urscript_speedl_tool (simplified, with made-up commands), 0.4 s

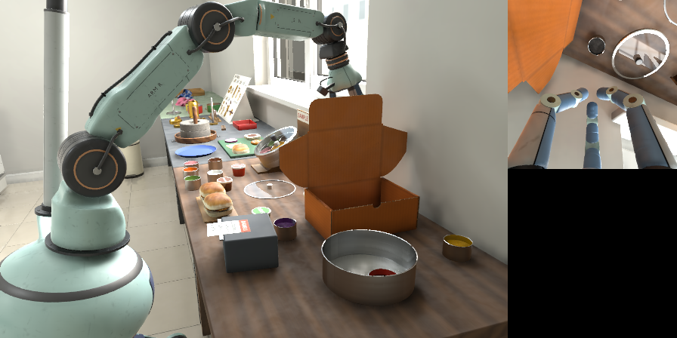R 275 205 1090, 32 95 5, -16 0 99, 16, tips 0 -16 147, 14 8 147, -14 8 147. Base. Camera 444, -2 30 95, 100 5 0

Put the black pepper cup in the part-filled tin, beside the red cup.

speedl(in_tool([0.074, 0.009, 0.229, 0.00, 0.00, 0.00]), a=5)
rq_move(226)
set_thumb([0.000, 0.000, 0.000])
set_index([0.000, 0.000, 0.000])
set_middle([0.000, 0.000, 0.000])
set_base([0.000, 0.000, 0.000])
